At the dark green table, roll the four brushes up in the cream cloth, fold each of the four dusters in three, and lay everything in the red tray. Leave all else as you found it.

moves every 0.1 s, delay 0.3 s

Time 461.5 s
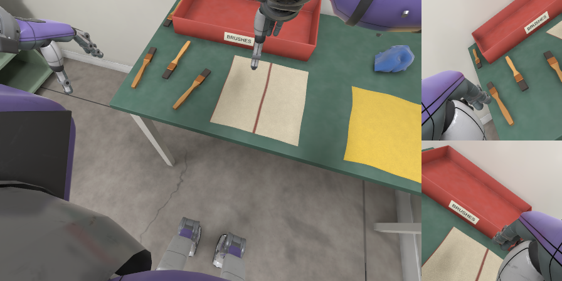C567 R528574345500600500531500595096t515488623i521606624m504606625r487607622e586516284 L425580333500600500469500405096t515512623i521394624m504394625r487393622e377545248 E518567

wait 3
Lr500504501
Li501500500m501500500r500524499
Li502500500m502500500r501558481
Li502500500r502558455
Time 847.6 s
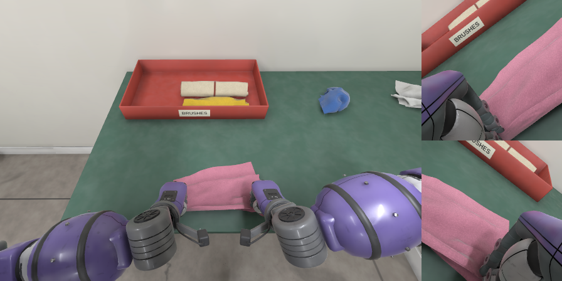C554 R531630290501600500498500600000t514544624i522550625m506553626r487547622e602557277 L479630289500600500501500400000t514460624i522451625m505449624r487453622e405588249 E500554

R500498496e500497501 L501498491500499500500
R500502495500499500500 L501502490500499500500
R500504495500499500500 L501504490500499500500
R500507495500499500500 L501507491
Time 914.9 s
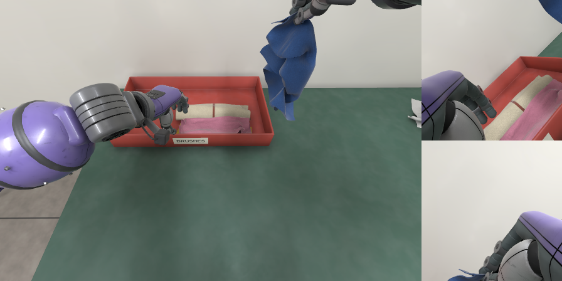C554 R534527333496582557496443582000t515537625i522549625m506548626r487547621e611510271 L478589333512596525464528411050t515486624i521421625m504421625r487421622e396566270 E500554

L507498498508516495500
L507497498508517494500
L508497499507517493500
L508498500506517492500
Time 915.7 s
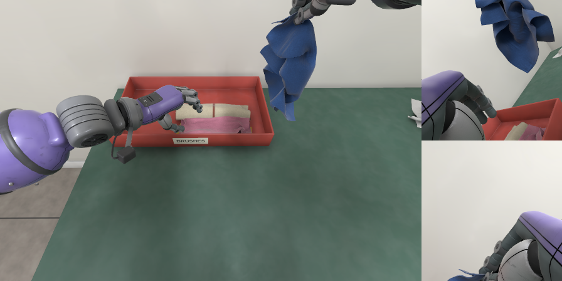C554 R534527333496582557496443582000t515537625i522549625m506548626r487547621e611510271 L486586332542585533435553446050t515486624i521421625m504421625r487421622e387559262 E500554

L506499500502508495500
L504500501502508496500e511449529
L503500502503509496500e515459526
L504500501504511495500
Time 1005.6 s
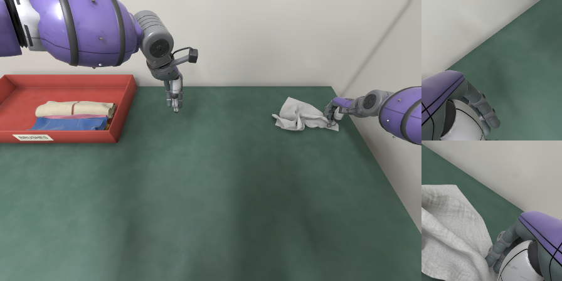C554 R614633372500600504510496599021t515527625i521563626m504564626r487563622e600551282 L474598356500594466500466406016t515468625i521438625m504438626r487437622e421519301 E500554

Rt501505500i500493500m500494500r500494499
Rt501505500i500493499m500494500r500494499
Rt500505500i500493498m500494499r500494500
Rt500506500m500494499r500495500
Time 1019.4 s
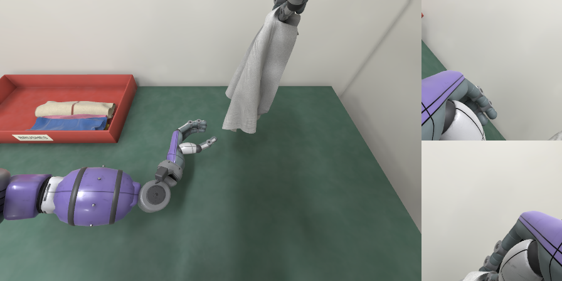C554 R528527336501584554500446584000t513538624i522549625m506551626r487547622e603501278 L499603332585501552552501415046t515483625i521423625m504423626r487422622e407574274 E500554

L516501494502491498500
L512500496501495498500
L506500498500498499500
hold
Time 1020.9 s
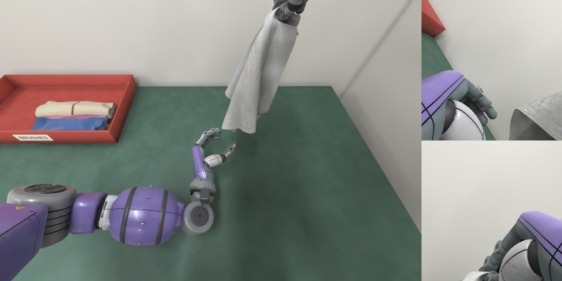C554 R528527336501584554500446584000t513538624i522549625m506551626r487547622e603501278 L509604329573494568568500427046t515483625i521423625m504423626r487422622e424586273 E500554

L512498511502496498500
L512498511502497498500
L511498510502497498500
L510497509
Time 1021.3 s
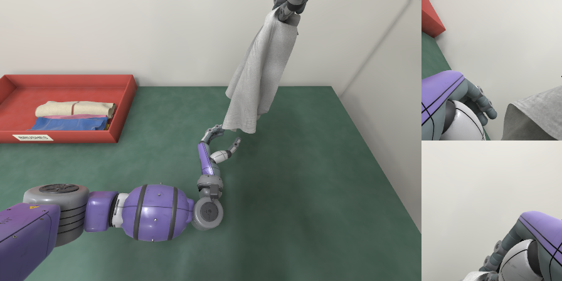C554 R528527336501584554500446584000t513538624i522549625m506551626r487547622e603501278 L513604333570491571572500430046t515483625i521423625m504423626r487422622e430588274 E500554

L507497507501498499500
L504499505
L502500502
hold
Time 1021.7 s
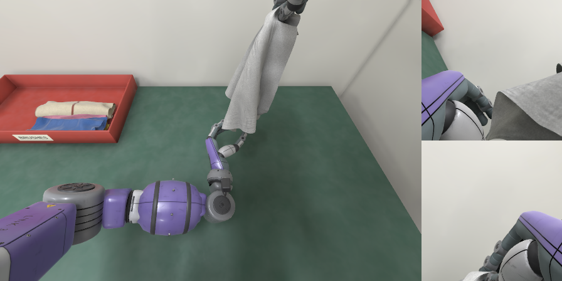C554 R527527336501584554500446584000t513538624i522549625m506551626r487547622e602501278 L517602337567488573574500433046t515483625i521423625m504423626r487422622e436589275 E500554

hold
L500500500t500493500i500505500m500506500r500505500
hold
Lt500494500i500505500m500506500r500506500
Lt500495500i500504500m500506500r500506500
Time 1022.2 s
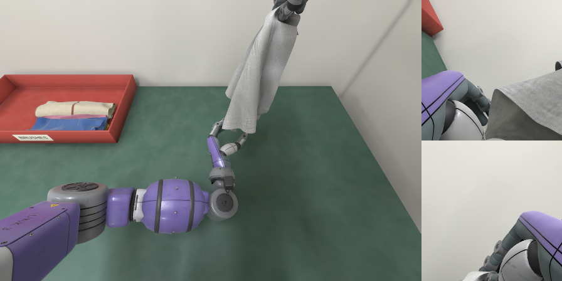C554 R527527336501584554500446584000t513538624i522549625m506551626r487547622e603501278 L518602338567488574574500433046t515483625i521423625m504423626r487422622e437589275 E500554

Lt500495500i500504500m500506500r500506500
Lt500495500i500504500m500506500r500506500
Lt500495500i500504500m500506500r500506500
Lt500495500i500504500m500506500r500506500
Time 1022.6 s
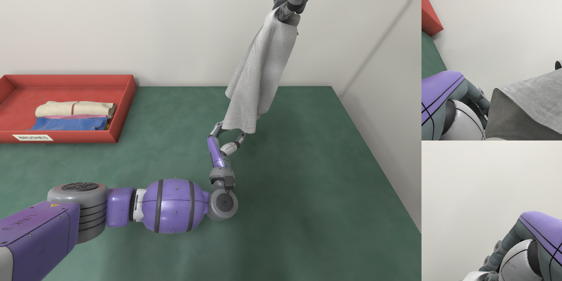C554 R528527336501584554500446584000t513538624i522549625m506551626r487547622e603501278 L518602338567488574574500433029t515475625i521430625m504432626r487431622e437589275 E500554

Lt500495499i500505500m500506499r500506500
Lt500495499i500505500m500506499r500506500
Lt500495500i500505500m500505500r500506500
Li500505500m500504500r500506499
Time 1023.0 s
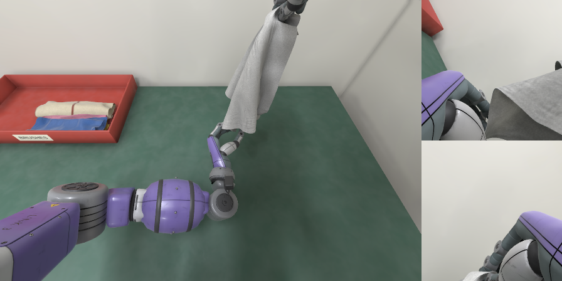C554 R528527336501584554500446584000t513538624i522549625m506551626r487547622e603501278 L518602338567488573574500433017t515469625i521435625m504439626r487438622e437589275 E500554

Lt500497500i500505500m500505500r500506499
Lt500495500i500505500m500504500
Lt500495500i500505500m500503500
Lt500495500i500505500m500504500r500503500
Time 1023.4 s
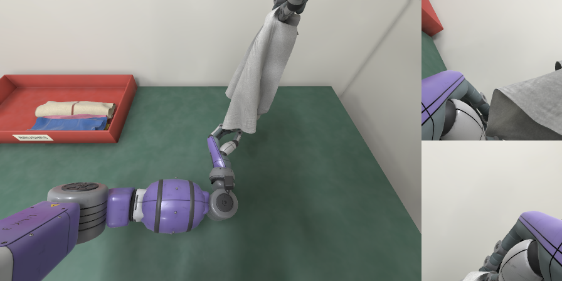C554 R528527336501584554500446584000t513538624i522549625m506551626r487547622e603501278 L518602338567488573574500433005t515464625i521441625m504446625r487446622e437589275 E500554

Lt500493499i500506499m500506499r500504500
Lt500492499i500507499
Lt500497499i500507499
Lt501488496m501506497
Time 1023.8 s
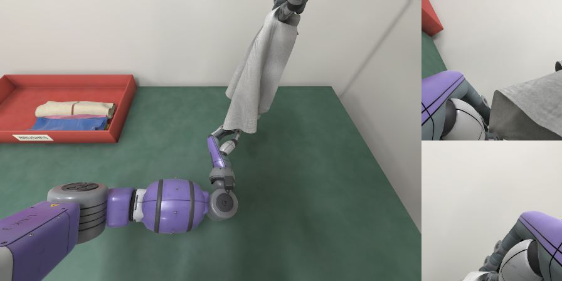C554 R528527336501584554500446584000t513538624i522549625m506551626r487547622e603501278 L518602338567488574574500433000t515461625i521445626m504448626r487450621e437589275 E500554

Lt503472489i498515494m502511495
Lt505458479i498521489m502514492
Lt506455476i498523488m502515491
Lm501515491
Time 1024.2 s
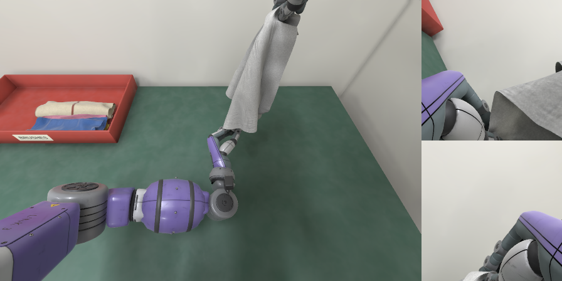C554 R528527336501584554500446584000t513538624i522549625m506551626r487547622e603501278 L518602338567488574574500433000t514463626i521449626m503449627r487453621e437589275 E500554

hold
Lt506464478
Lm501509495
hold
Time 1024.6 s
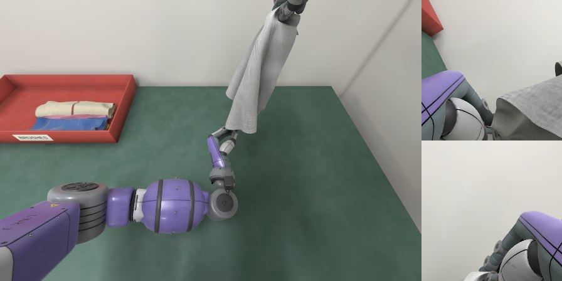C554 R528527336501584554500446584000t513538624i522549625m506551626r487547622e603501278 L518602338567488574574500433000t514454624i522447626m504456624r487453621e437589275 E500554

Lt506464479
hold
hold
hold
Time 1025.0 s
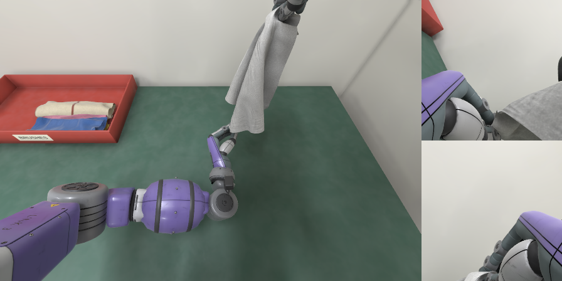C554 R528527336501584554500446584000t513538624i522549625m506551626r487547622e603501278 L518602338567488574574500433000t514454624i522447626m505456624r487453621e437589275 E500554

hold
hold
hold
hold
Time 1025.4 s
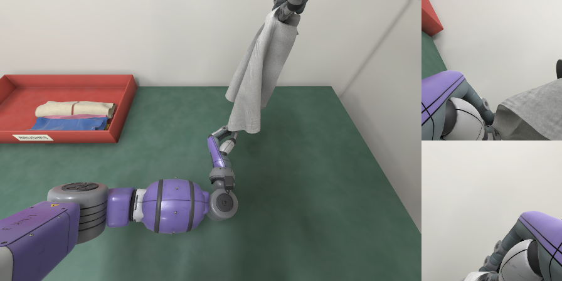C554 R528527336501584554500446584000t513538624i522549625m506551626r487547622e603501278 L518602338567488573574500433000t515454624i522447626m505456624r487453621e437589275 E500554

hold
hold
hold
hold
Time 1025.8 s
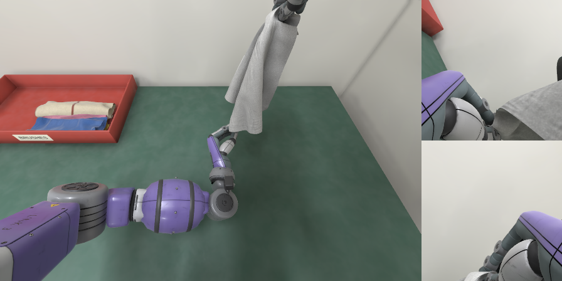C554 R528527336501584554500446584000t513538624i522549625m506551626r487547622e603501278 L518602338567488573574500433000t515454624i522447626m505456624r487453621e437589275 E500554

hold
hold
hold
hold
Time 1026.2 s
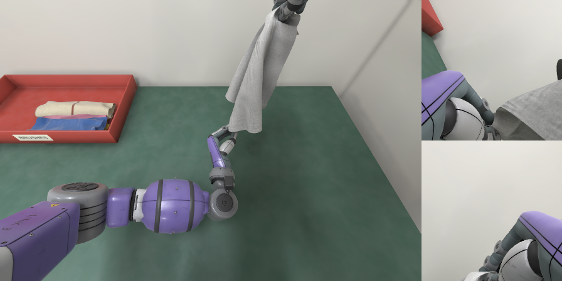C554 R528527336501584554500446584000t513538624i522549625m506551626r487547622e603501278 L518602338567488573574500433000t515454624i522447626m505456624r487453621e437589275 E500554

hold
hold
hold
Le502495508
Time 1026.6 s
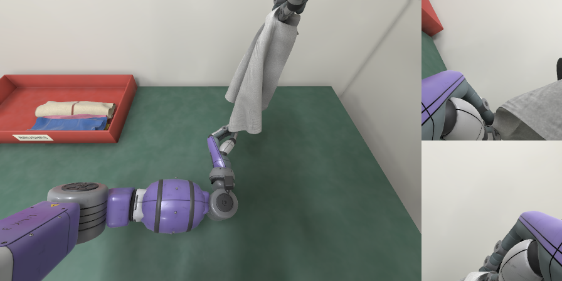C554 R528527336501584554500446584000t513538624i522549625m506551626r487547622e603501278 L518602338567488573574500433000t515454624i522447626m505456624r487453621e437589275 E500554

Le504489515
Le505485520
Le507483520
R501501500500499501500 L499500500500501500500e503484518
R502501501498498502500 L495499501500505501500e492486512
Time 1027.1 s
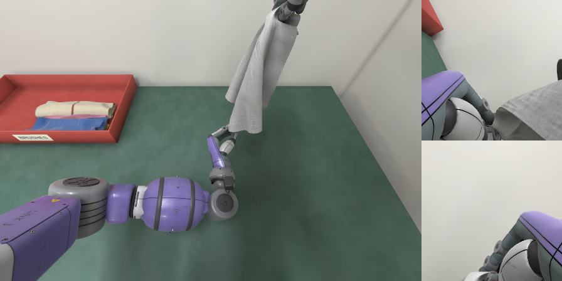C554 R528527336501584554500446584000t513538624i522549625m506551626r487547622e603501278 L518602338567487574574500433000t515454624i522447626m505456624r487453621e438585280 E500554

R504502503494496503500 L489500502500510503500
R506503504492494504500 L484499504501514504500
R508505504491493506500 L480500504501517505500
R509506505490493507500 L480499504501519505500
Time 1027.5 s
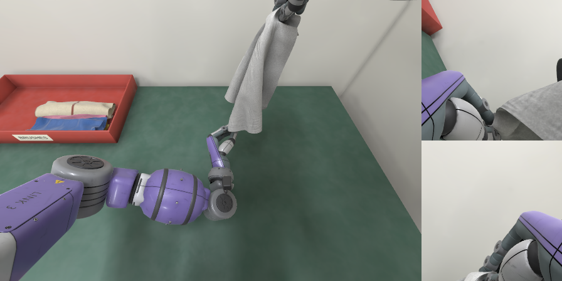C554 R528528336498585552500448585000t513538624i522549625m506551626r487547622e604502276 L516602338570488570571501430000t515454624i522447626m505456624r487453621e435579286 E500554

R510507505490493507500 L481498504501519505500e467470506
R510509505491493509500 L480497505500518507500
R511510505491493511500 L480494506499517509500
R511511505492494512500 L482491505499516510500
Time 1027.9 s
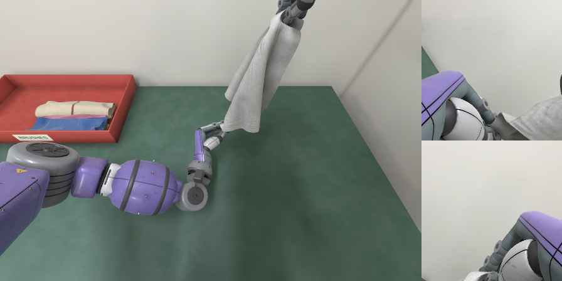C554 R531530337487591539495460591000t513538624i522549625m506551626r487547622e611507270 L509602339586492551552506415000t515454624i522447626m505455624r487453621e420569288 E500554

R511512505492494513500 L482487505499516511500e474460502
R510514505493495514500 L482486505498515512500e478457503
R511515505494495515500 L482484506498514513500e480457501
R511518505494496515500 L483483506497513513500
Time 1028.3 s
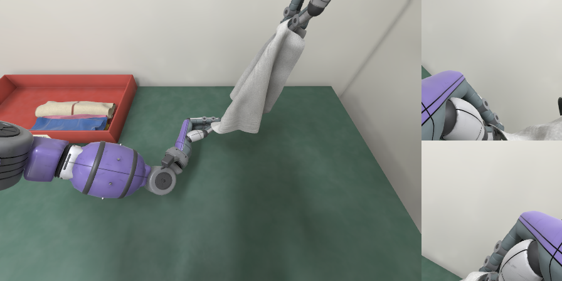C554 R534534339471592527492469595000t513538624i522549625m506551626r487547622e615512265 L503600340595502532531510406000t515454624i522447626m505455624r487453621e411558289 E500554

R511518505495497516500 L483480506497512514500
R510519504496498516500 L483479505497511515500
R510520504497498516500 L484477506497510516500
R510522503498500516500 L485475506497509517500e490460491
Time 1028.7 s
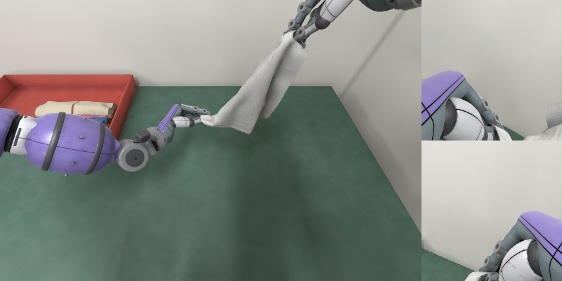C554 R538541340449584515491477597000t513538624i522549625m506551626r487547622e620520258 L495594341597523509507510401000t515453624i522446627m505455624r487453621e400537288 E500554

R509523503498501515500 L487475506498507518500
R506523501498502515500 L487474505498505519500
R505524501499503514500 L489473504498504519500
R504523500500505513500 L490472504499502519500
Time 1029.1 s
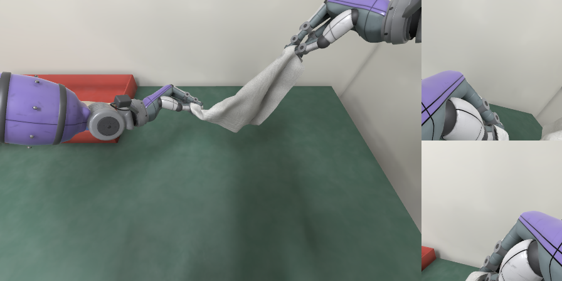C554 R541548342432573511493479598000t513538624i522549625m506551626r487547622e622524254 L489586343591542497494506400000t515453624i522446627m505455624r487453621e396525285 E500554

R503520499500505511500 L493476502499502517500
R502516499500504508500 L495480500499501513500
R501512500500503505500 L495487502500500510500e511475497
R499508500500502504500 L496489504501499509500e510479498
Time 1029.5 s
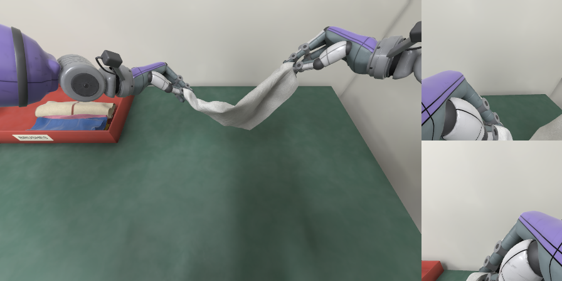C554 R543557342420558514502480598000t512538624i522549625m506551626r487547622e623529250 L483576345576564491487501401000t515453623i522446627m505455624r487453621e397508282 E500554

R500509499499502505500e499502500 L497489504501499509500e502491496
R499510499499502505500e499497502 L498487502501498509500e502489495
R499512499499504505500e499492505 L496486501502497511500e504485494
R498511499500505504500e498490506 L497480502503497512500e506482494
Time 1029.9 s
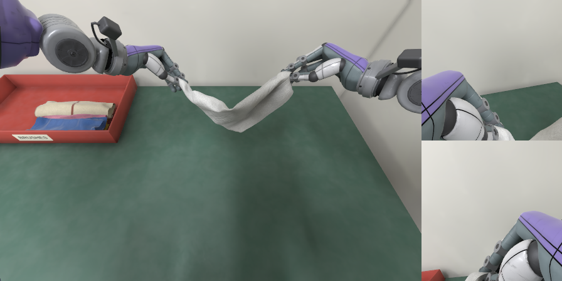C554 R543562342415550518509480598000t512538624i522549625m506551626r487547622e623530249 L480570345565576490487499401000t515453623i522446627m505455624r487453621e402495280 E500554

R498517497499506504500e498495506 L497483502502496514500e506486495
R496518496499506505500e498500506 L497480503502495516500e509485496
R495517496499506506500e498503507 L497477502503495517500e511483496
R494518495498507505500e497506507 L498476502504494518500e513484498
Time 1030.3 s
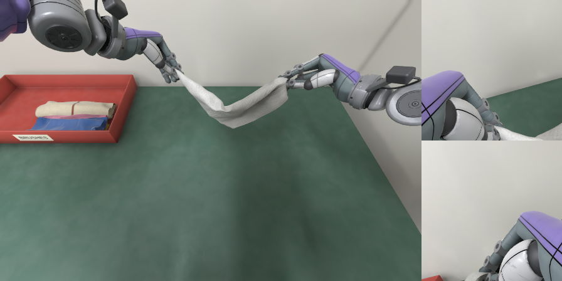C554 R542567342413544523516482597000t512538624i522549625m506551626r487547622e622528252 L478563347551586495491500400000t515452623i522446627m505455624r487453621e404488278 E500554

R495514496498505503500e498506505 L499483501503495513500e510490500
R497507498499503501500 L500492500502497506500
L500499500
hold
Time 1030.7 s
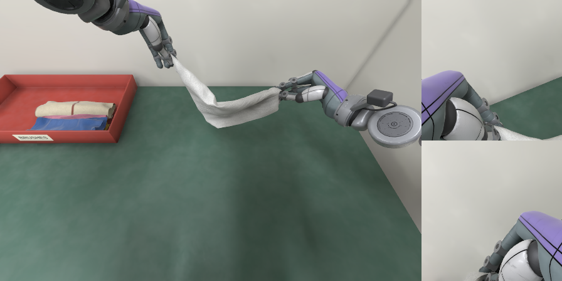C554 R540574340412538530526486595000t512538624i522549625m506551626r487547622e621530254 L476554348529596503499503400000t515452623i522446627m505455624r487453621e408482277 E500554

hold
hold
hold
hold
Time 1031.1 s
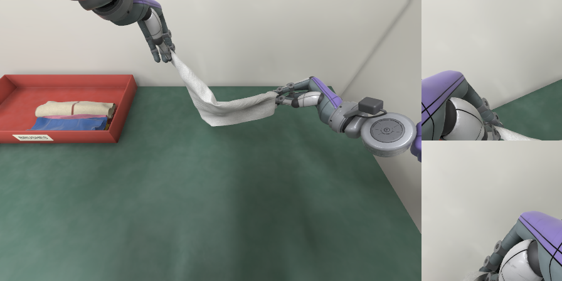C554 R540575340413538531528486595000t512538624i522549625m506551626r487547622e621530255 L476553348527596504500504400000t515452623i522446627m505455624r487453621e408482277 E500554

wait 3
R496506498499502501500t507537480i496477488r500501500 L500492501502496507500e507495501
R491513495498505502500t505524489i498488494m499496497r499508501 L499483501505493513500e514490502
R488516493497507502500t503498499i499510501m498512500r499521502 L501478501506491516500e518487503
R488515493496507502500t502479501i501527501m499525501r498529501e495506512 L501479501506491515500e520488504
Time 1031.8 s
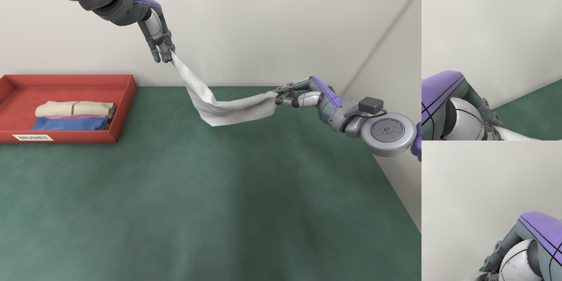C554 R540575340413538531528486595000t512538624i522549625m506551626r487547622e621530255 L476553348526596504501504400000t515452623i522446627m505455624r487453621e409482277 E500554

R487516492496506501500t503474501i499524500m500521500r500518499e495509510 L501482502507490514500e522491506
R486515492496505500500t501480501i499519499m500515499r502509498 L502482501508489513500e523493507
R484513491496504499500t500493500i499507499r502504499 L503481501508488513500e524494509
R483513491495504498500i499503500 L503483501508487512500e525496510
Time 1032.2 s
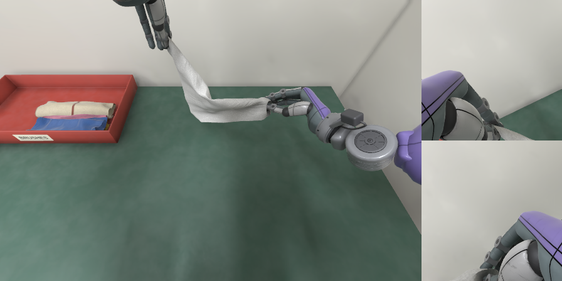C554 R535582338415537537537492593024t515528624i522566626m504568626r485572623e619533260 L475545349504599515512514402000t515452623i522446627m505455624r487453621e417477278 E500554

R482511491495504498500t500501500 L504484501508488510500e524498510
R484511491496503498500 L504488500507489509500e521501510
R487508492497502499500 L503490500505492507500e516502509
R491505495498501499500 L502494500503495505500e511502506
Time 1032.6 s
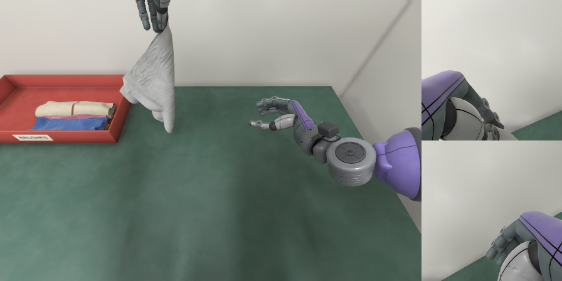C554 R529587335418540540542496591047t515515625i521577625m504578625r488577622e616534265 L475538350485596524523527407000t515452623i522446627m505455624r487453621e424475281 E500554

R495502498 L501496501502497503500e507500503
R498501499 L500500500
hold
hold
